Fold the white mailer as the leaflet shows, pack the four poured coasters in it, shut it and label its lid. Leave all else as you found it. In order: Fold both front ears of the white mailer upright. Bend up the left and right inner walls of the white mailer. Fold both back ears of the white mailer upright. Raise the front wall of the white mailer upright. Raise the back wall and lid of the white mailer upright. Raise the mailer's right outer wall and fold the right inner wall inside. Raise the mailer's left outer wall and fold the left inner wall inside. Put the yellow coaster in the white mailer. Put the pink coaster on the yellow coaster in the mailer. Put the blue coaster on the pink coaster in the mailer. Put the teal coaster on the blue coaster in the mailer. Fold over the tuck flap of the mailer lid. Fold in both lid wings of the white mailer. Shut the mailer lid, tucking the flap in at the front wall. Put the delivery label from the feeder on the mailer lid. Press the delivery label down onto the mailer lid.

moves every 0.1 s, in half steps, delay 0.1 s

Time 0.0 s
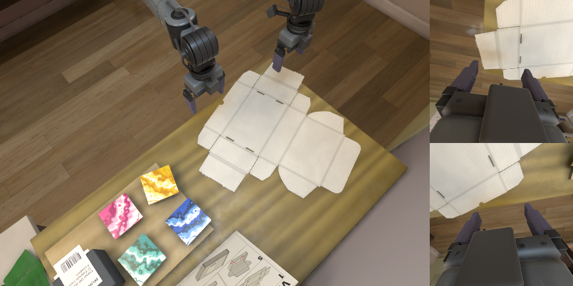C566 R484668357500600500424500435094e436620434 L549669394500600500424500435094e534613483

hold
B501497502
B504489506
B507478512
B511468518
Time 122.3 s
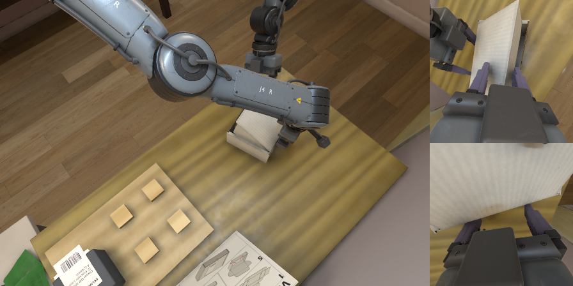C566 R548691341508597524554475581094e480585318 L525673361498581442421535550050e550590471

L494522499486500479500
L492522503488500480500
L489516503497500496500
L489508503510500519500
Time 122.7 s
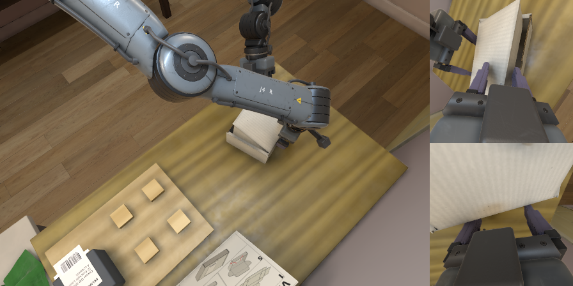C566 R548691341508597524554475581094e480585318 L524678361509576435427549547051e547593472

L492506503521500533500
R501494498 L492508503526500541500
R500464487 L495510502527500543500
R500436475503502499460 L496512503530500543500
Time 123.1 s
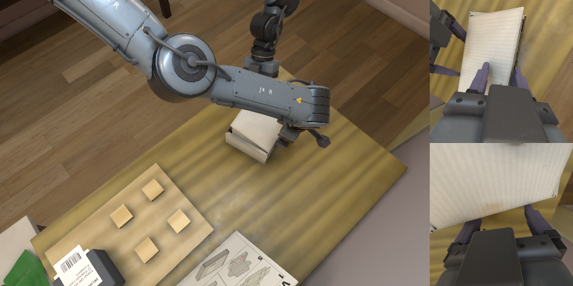C566 R548689341508597525554475581094e480585318 L523678362489584447418522552051e549592468

R483434464504510497460 L499512502527500539500e514490442
R461446459504522493460 L499512502522500532500
R438464450505534491460 L499516502516500522500
R423476444506542489460 L499516502510500515500
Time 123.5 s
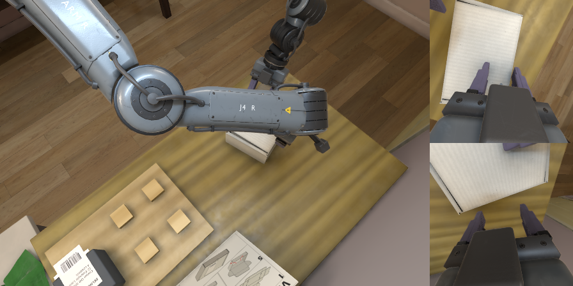C566 R543676332515596525562471573070e469583302 L523681362467586461416492554050e551590458

R418480446506546488467 L499514502505500507500
R417480443507548486500 L499512502503500504500
R416482440506546488500
R416482440506546488500 L499504502
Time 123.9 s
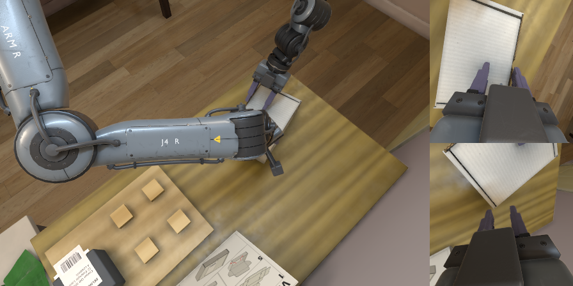C566 R525671319532592521580462547030e438585286 L523682362463586464416487553050e551591454

R418482441506546488500 L496488503501500498500
R424482447506542489500 L496470503498500495500
R454488467504526493500 L500458500
R484496487502510496500 L503458499497500496500
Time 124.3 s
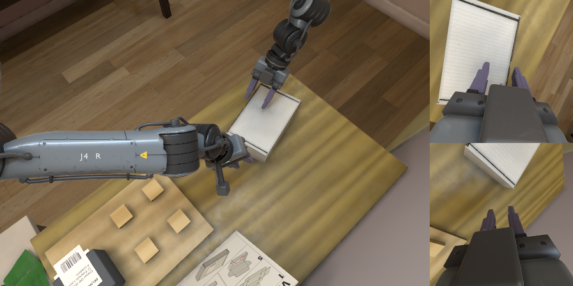C566 R508667307545589512587454518030e411579280 L522678362465586463416489553050e552590456

R499500497 L504474502497500496500
L499490502
hold
hold
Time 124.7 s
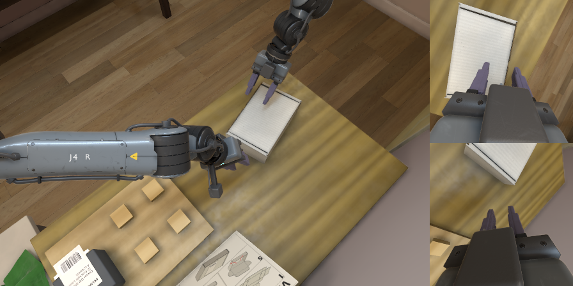C566 R507667307546588512587453516030e408577280 L522673362467586462416491553050e553588458

hold
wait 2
R454504480496514491500 L535496511499500497478
R403506461493528483500 L570492525499502493500
R377506454492532480500 L583490532499502493500
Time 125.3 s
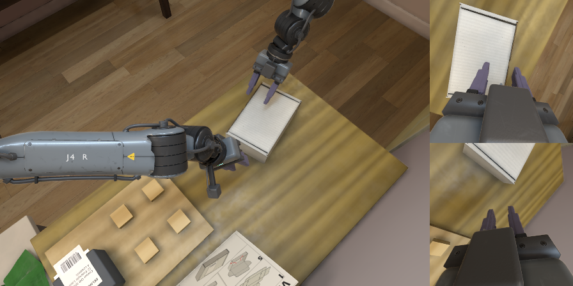C566 R504667305549587509586451514030e403576280 L526673363468587462416492554050e554587459

R385504451491530477500 L584490530497502492500
R387504452490530477500 L584490530497502492500
R383504452491532477500 L576490528499502493500
R381506451491532479500 L550494517
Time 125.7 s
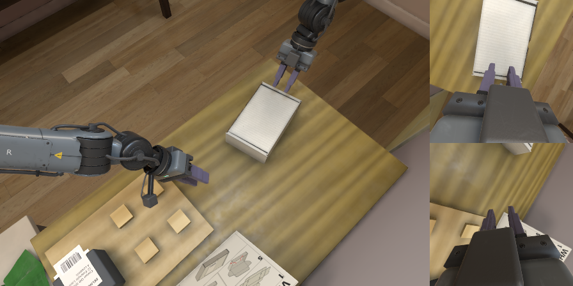C566 R482668296560580493580440499030e383562281 L541671369472588461416497555028e557581465

R384506450491532479500 L518498505499500497500
R381506451491532479500
R381504451490532477500 L500500500
R381504451490532477500
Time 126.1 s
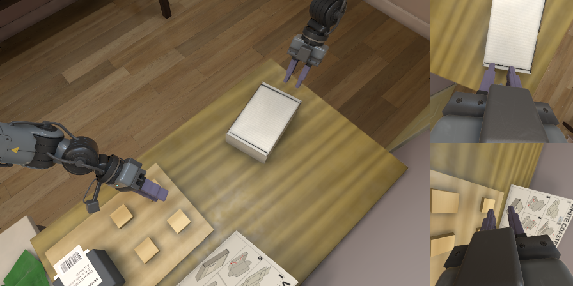C566 R453669284568567470566427485030e375557284 L550670372474588461417500555028e558580467

R381506451491532479500
R381506451491532479500e485540528
R380506453491534477500
R382506454491532477500
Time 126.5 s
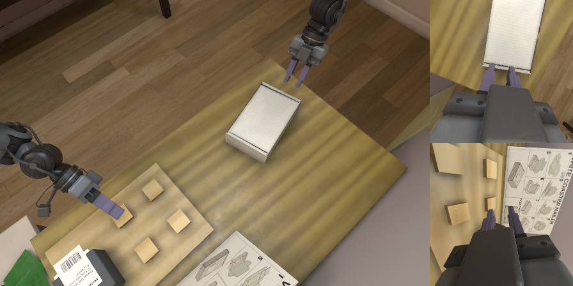C566 R426670273568553450549416477030e371562289 L550670372474588461417500555028e558579467

R381506456491532479500e461548561
R384506455491532479500e450544578
R386506459492532480500e452540583
R426504473495522488500e469526558
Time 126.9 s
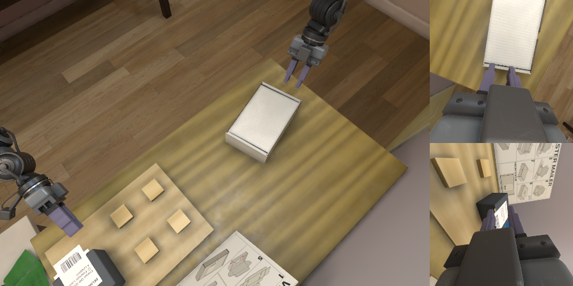C566 R401670263562539432528408473030e364572301 L550670372474588461417500555028e558580467

R470502489e485510528
hold
hold
hold
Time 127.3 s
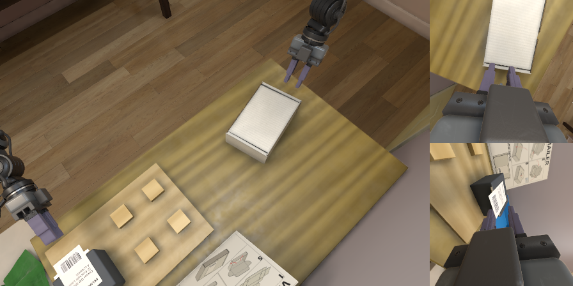C566 R391670260558534426521406473030e359575309 L550670372474588461417500555028e558579467

R500502500
hold
hold
R503518486500496500500
R505534473501490498500e508532524
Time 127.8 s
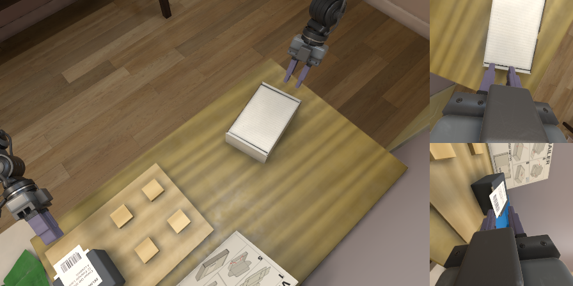C566 R391671259558534426521406473030e359575309 L550670372474588461417500555028e558580467

R510532469501490498500e506534528
R508526472502492501500e508526520
R515516472e509516505
R518508474e508506493
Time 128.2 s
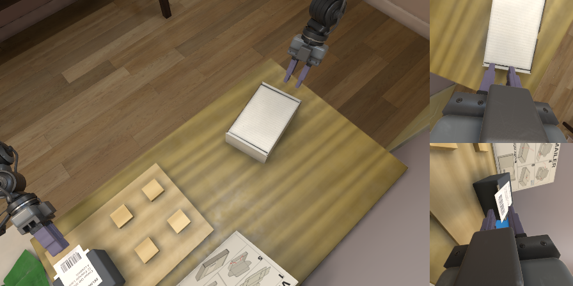C566 R393678253563534430522406474030e361582314 L550670372474588461417500555028e558579467

R517502480
R513498484
R506500492
hold
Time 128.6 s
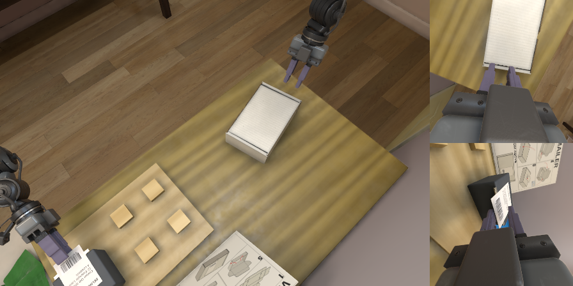C566 R396678249563534430523406474030e363583312 L550670372474588461417500555028e558580467

hold
R500500500500500500471
hold
hold
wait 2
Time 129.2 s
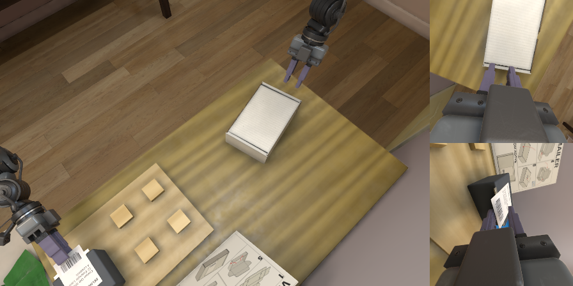C566 R396678249563534430523406474027e363583312 L550670372474588461417500555028e558580467

hold
hold
hold
hold
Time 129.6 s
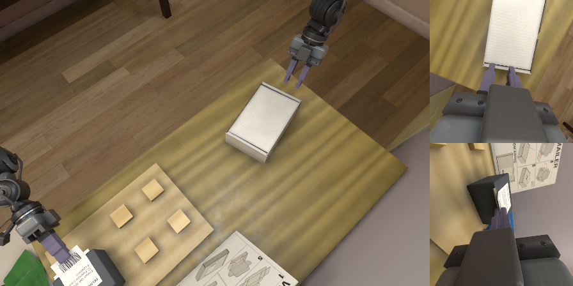C566 R397678249563534430522406474000e363583312 L550670372474588461417500555028e558580467

hold
R496478503
R494454508
R484432517
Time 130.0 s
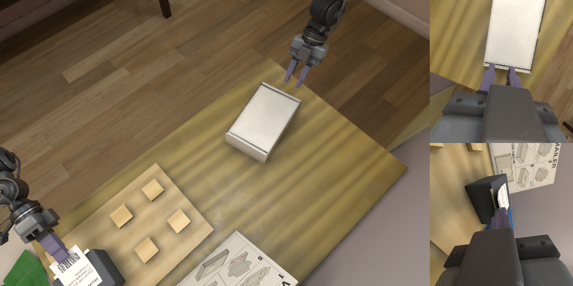C566 R396675249563534430522406474000e362581311 L550670372474588461417500555028e558580467

R484422526
R506428537500498500500
R535446550500496500500
R574472561502494501500
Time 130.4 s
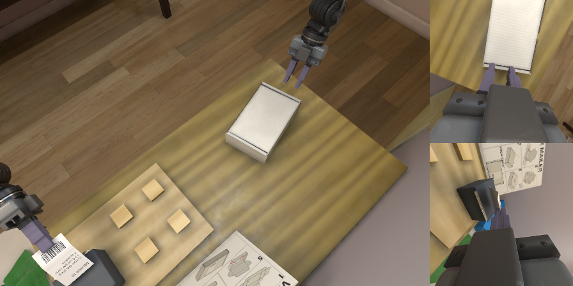C566 R396660256563535431523406474000e358565302 L550670372474588461417500555028e558580467

R603494567503492504500
R617502570503492504500
R616504572504492502500
R615504574504492502500
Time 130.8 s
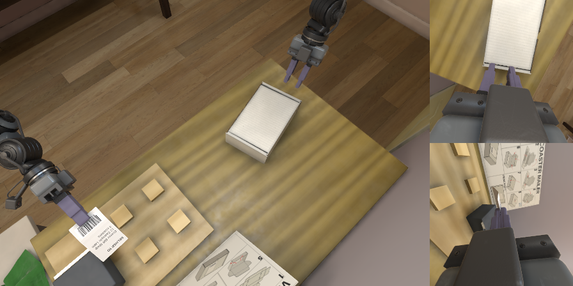C566 R418658270565538434527408473000e360562299 L550670372474588461417500555028e558580467

R615504574503492504500
R618506573503492504500e512546515
R618506573504490505500e517554520
R617504570504490505500
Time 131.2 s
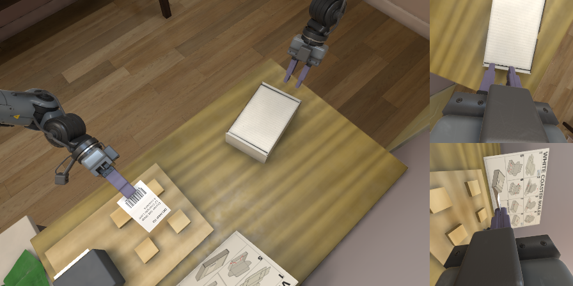C566 R443659286567541439531409473000e362570302 L550670372474588461417500555028e558580467

R614504571504492502500
R613504573504492502500
R615504574504492505500
R616504572504492505500
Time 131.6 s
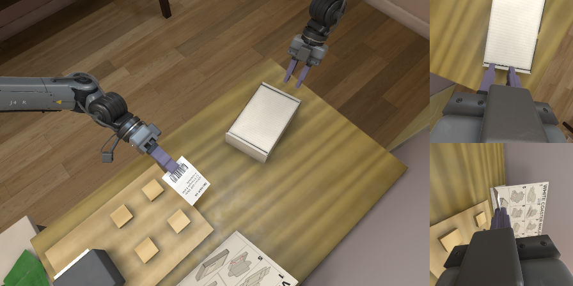C566 R469660302570545444535411472000e366585310 L550670372474588461417500555028e558580467

R616504572504492505500e558578548
R611504572503492504500e566574550
R608504574504492502500e571568558 L500500500
R600506577504494502500e573562563
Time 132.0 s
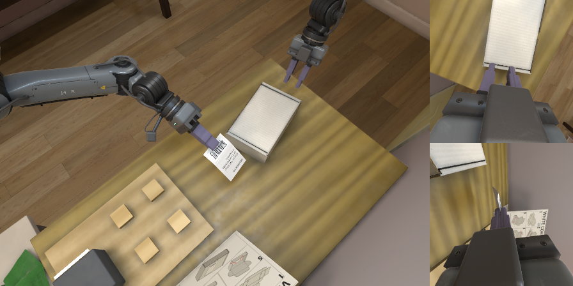C566 R494661318571548449539412472000e378602322 L550670372474588461417500555028e558580467

R591508581503496504500e575554568
R579508586e574546575
R571510589
R564512590
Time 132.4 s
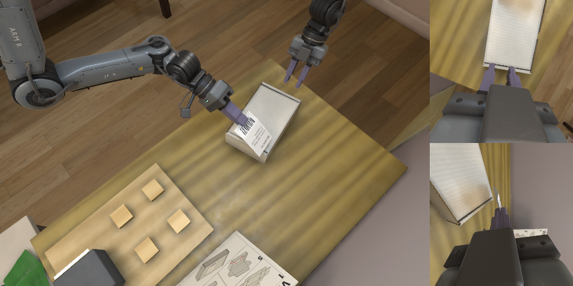C566 R513662336572550451541413472000e395615337 L550670372474588461417500555028e558580467

R556510583
R534506552
R513502518
R500502500500498500500
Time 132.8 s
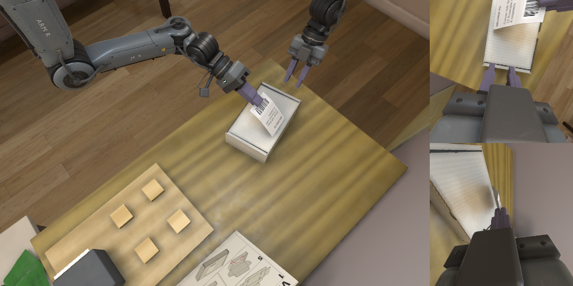C566 R523664351572550451541413472000e407619352 L550670372474588461417500555028e558580467

hold
hold
hold
R499510497 L485506476511500492500e505500460
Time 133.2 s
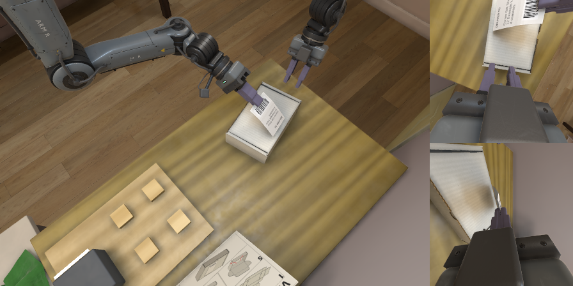C566 R523664351572550452542413472000e407619352 L550670372474588461417500555028e558580467

R497520496 L470512455521500486500
R497522494 L464514440524500483500
R497520501 L465514446526500484500
R493520505 L464514447526500484500
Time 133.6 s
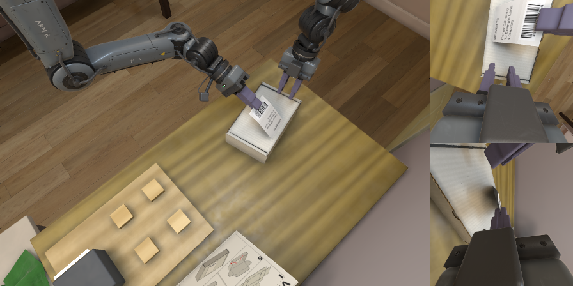C566 R523668350572550452542413472000e407619352 L545672364481594472417500555028e558581453

R489524508 L465514446524500483500
R486526509 L467514451522502484500
R489524508 L471514456521500486500
R490524506 L476518465517500489500
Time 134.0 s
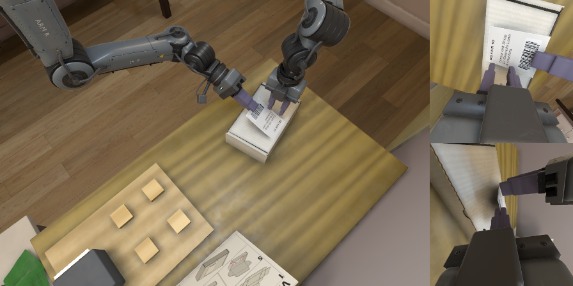C566 R520673352572550452542413472000e407619353 L537676351494599492417500556028e552582428

R490526506 L477520470511500492500
R492526507 L484522478507500495500
R495522506 L488520480504500497500
R496514503 L492512489
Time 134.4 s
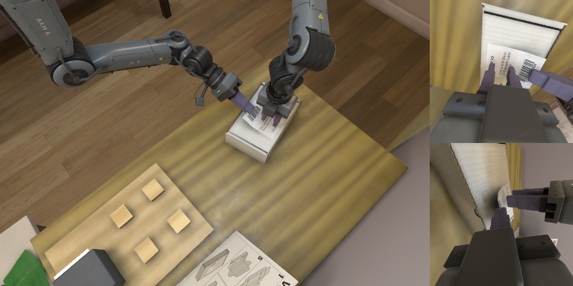C566 R519679353572550452541413472000e407619354 L532680345499600500417499556028e543582413

hold
L502502501
hold
hold
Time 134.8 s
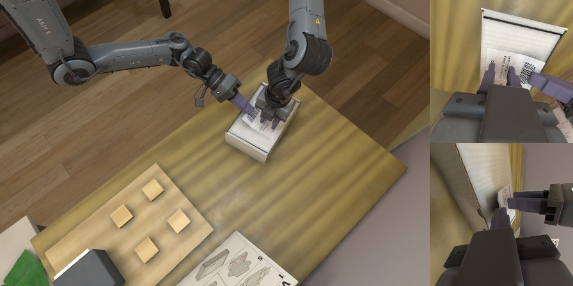C566 R518680353572550452541413472000e407619355 L532681344499600500417500556028e541582411

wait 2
L500508500
R500500500500500500514 L500516500
L499520502
L500516500
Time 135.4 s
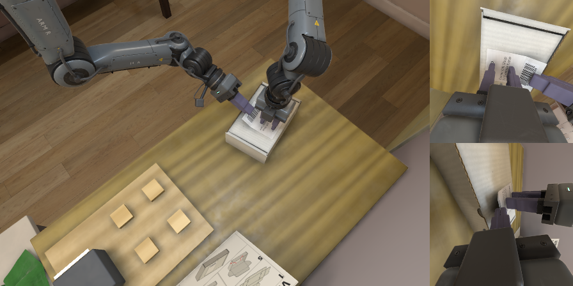C566 R518680353572550452541413472000e407619355 L532683344499600500417499555028e540583411

L500512500
R495498504
R486494509
R478486511 L499506502500500500500
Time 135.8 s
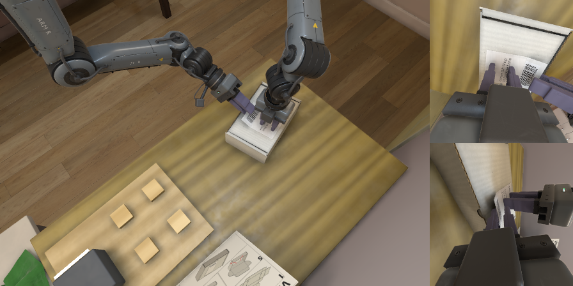C566 R518680354572550452542413472014e407619355 L532684344500600500417500556028e539583410

R471482516 L498494504
R468480517 L493480505
R465476502 L483474511
R463472476e465490468 L470482518
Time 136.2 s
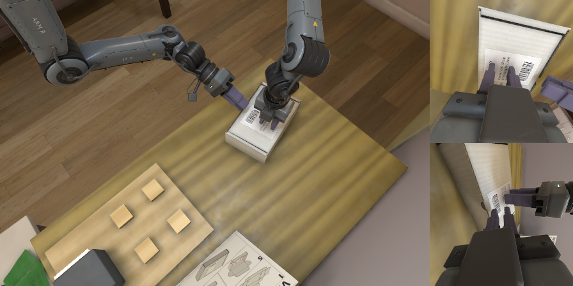C566 R513677356572550452542414472014e402618355 L531683345500600500417500556028e541583411

R458472455 L463498523
R457472439 L467510521
R453476430 L479516514
R455478431 L490518506
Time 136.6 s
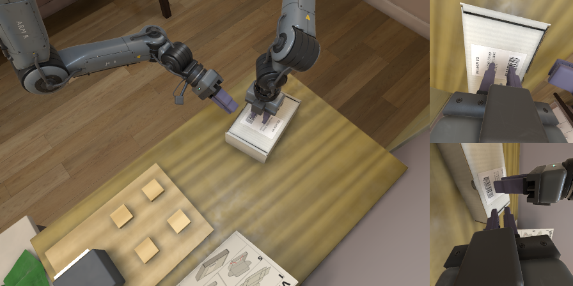C566 R504670348572550452542414472014e393615346 L524681349500600500417500556028e542585416

R473486457 L499518502
R492496485 L500518500
L501510503
L499506502
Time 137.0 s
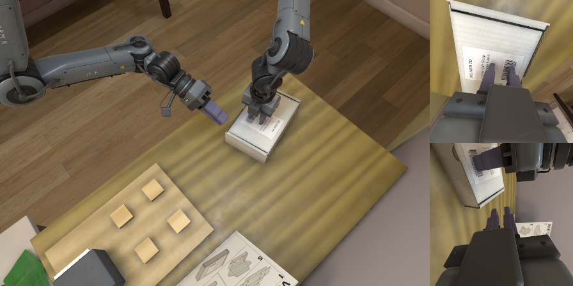C566 R497667339572550452542413472014e386611337 L523685350500600500417500556028e541587416

hold
hold
R486490488500500500540 L501478503e513486500
R475480475500500500540 L503450508499500502540
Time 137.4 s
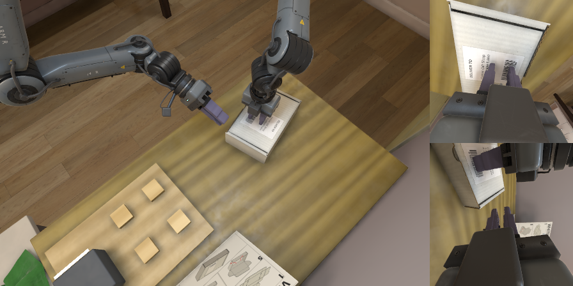C566 R497667339572550452541413472014e386611337 L523685350500600500417500556028e541587416

R469476468500500500540 L516440522495500504540
R471478469500500500540 L530446545489500508540
R472480472500500500540 L544450563485500512540
R474480473500500500540 L550452573482500513540
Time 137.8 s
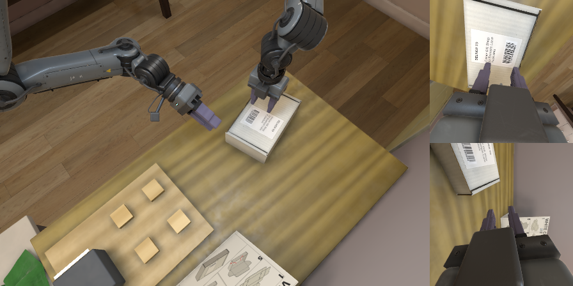C566 R490662332572550452542414472037e380607331 L527672357496600494417500555052e550583425

R484486483500500500540 L552454577482500513535
R494496495500502500540 L546460572482500513500
L530474545
L510492515496502503500
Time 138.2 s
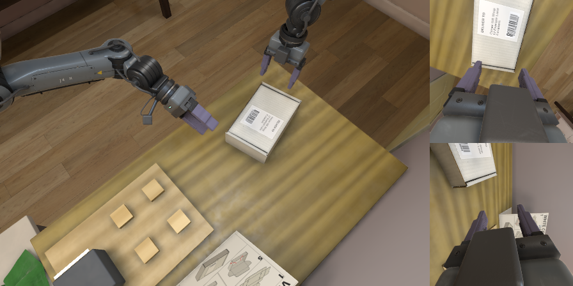C566 R488660329572550452541414471073e376603327 L538663373487597481417500555088e560578454

hold
hold
hold
L498500499
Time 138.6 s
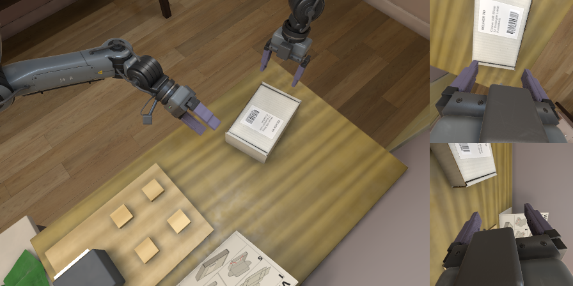C566 R488660329572550452541414472094e376603327 L538662373487597480417500556094e560578457

hold
hold
hold
hold
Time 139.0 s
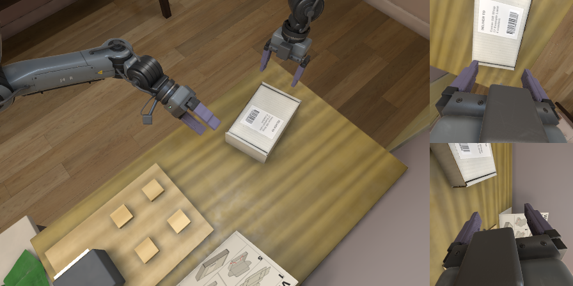C566 R488660329572550452541414472094e377603327 L538662373487597480417500556094e560578457

hold
hold
hold
hold
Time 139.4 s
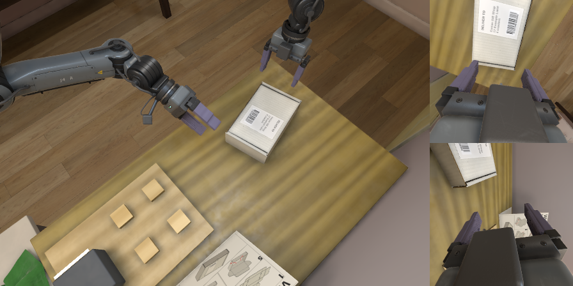C566 R488660329572550452541414472094e377603327 L538662373487597480417500556094e560578457

done
